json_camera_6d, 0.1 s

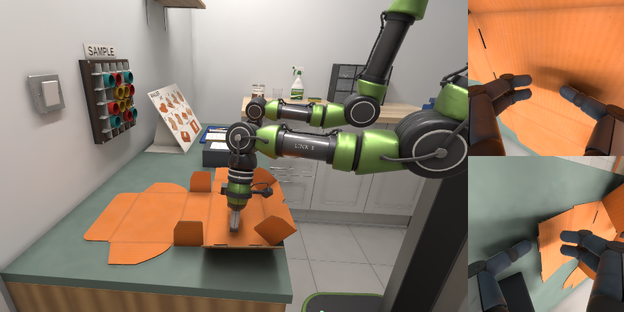R 45 53 938, -14 98 -14, 10 -13 -99, 40, tips 0 -29 130, 12 28 130, -12 28 130. L -3 164 676, -11 69 72, -5 72 -70, 38, tips 0 28 128, 12 -28 130, -12 -28 130. Base. Camera 1240, 3 -93 -38
{"right": {"position": [0.045, 0.053, 0.938], "rotation": [0.985, 0.155, 0.081, 0.102, -0.130, -0.986], "gripper": 0.040, "thumb": [0.000, -0.029, 0.130], "index": [0.012, 0.028, 0.130], "middle": [-0.012, 0.028, 0.130]}, "left": {"position": [-0.003, 0.164, 0.676], "rotation": [0.992, 0.117, 0.042, -0.055, 0.716, -0.696], "gripper": 0.038, "thumb": [0.000, 0.028, 0.128], "index": [0.012, -0.028, 0.130], "middle": [-0.012, -0.028, 0.130]}, "base": [0.000, 0.000, 0.000]}

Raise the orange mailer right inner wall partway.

{"right": {"position": [0.044, 0.062, 0.929], "rotation": [0.985, 0.154, 0.081, 0.101, -0.130, -0.986], "gripper": 0.040, "thumb": [0.000, -0.029, 0.130], "index": [0.012, 0.028, 0.130], "middle": [-0.012, 0.028, 0.130]}, "left": {"position": [0.000, 0.177, 0.681], "rotation": [0.993, 0.109, 0.038, -0.053, 0.730, -0.682], "gripper": 0.059, "thumb": [0.000, 0.049, 0.135], "index": [0.012, -0.028, 0.130], "middle": [-0.012, -0.028, 0.130]}, "base": [0.000, 0.000, 0.000]}
